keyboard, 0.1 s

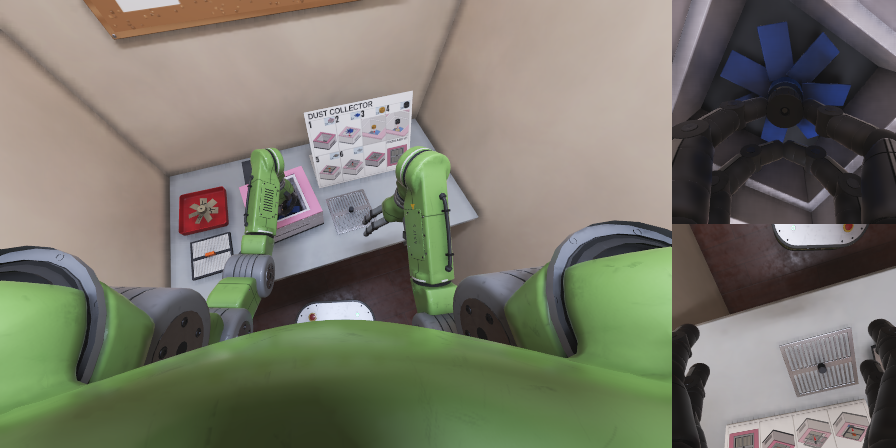R 160 591 262, 0 100 0, -100 0 -5, 126, tips 18 -74 147, 18 74 147, -18 74 147, -18 -74 147. L -191 751 412, 0 100 0, 59 0 81, 22, tips 18 19 146, 18 -19 146, -18 -6 142, -18 5 142. Base. Camera 1624, 0 91 41, 100 0 0

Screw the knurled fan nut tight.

L> a4 s2 e12 x14
